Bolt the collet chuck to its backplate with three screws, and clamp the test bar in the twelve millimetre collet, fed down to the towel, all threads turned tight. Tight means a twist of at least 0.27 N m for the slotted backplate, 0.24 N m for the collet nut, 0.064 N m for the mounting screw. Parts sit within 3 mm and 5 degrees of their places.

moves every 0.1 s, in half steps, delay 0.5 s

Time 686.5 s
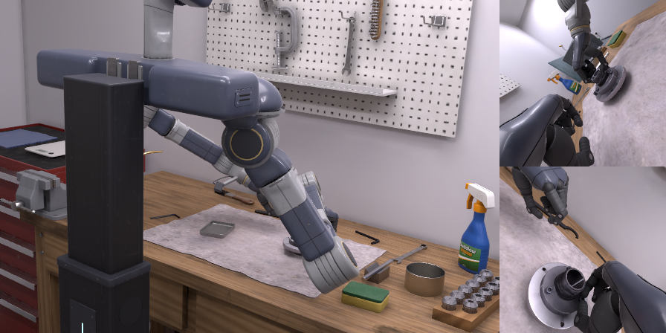C514 R551661659507599511550487586000t516536606i519555608m506544567r490540559l479540554e545632555 L531657699551586499433541562008t517469606i518436607m507456574r490460566l479461559e425583704

R497504499500536500500m500500499r500501499l500501500
R499504498499524498500
hold
hold
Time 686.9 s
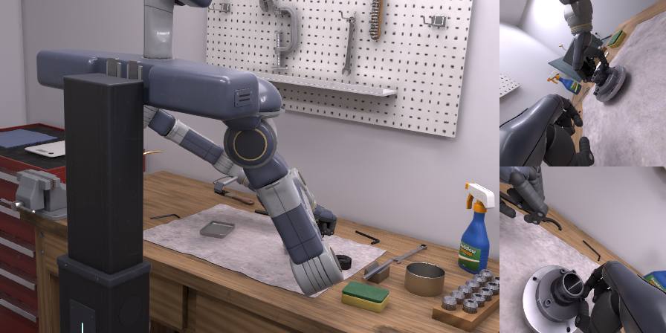C514 R551661659509599509572487568000t515536606i519555608m506544564r490541557l478541551e539637561 L531657699551586499433541562008t517469606i518436607m507456574r490460566l479461559e426583704

R497504499500510500500
R498504501500520500500
R498504501500524500500
R498504501500524500500
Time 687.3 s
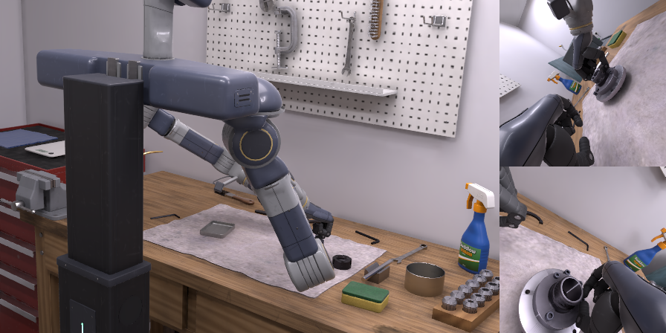C514 R551661658511599506587487548000t514536606i519555608m506545563r490542556l478542551e537638569 L531657699551586499433541562008t517469606i518436607m507456574r490460566l479461559e426583704

R498504501500524500500e508492529
R498504501500522500500
R498504501500514500500t508520486
hold
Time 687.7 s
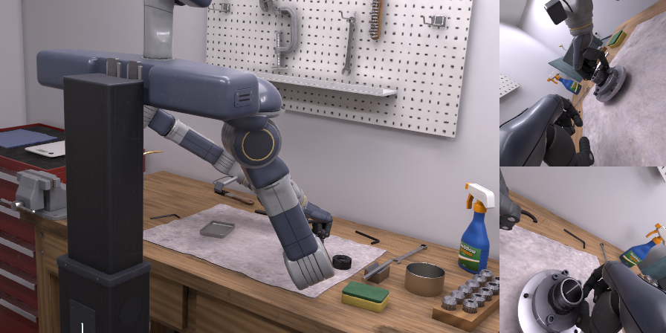C514 R551661658512599505590487541000t514536606i519555608m506545562r490543556l478542551e537638571 L531657699551586499433541562008t517469606i518436607m507456574r490460566l479461559e425583704

hold
hold
R500500500
hold
